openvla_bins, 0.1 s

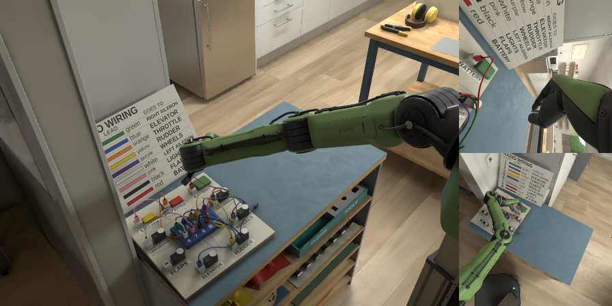R -11 6 1320, 69 27 68, -41 -63 66, 2, tips 15 35 124, 16 59 126, 7 44 74, -10 40 66. Base. Camera 1941, -4 -75 -66

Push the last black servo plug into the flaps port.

128 128 128 128 128 128 6 128 128 128 128 128 128 128 128 128 128 128 128 128 128 120
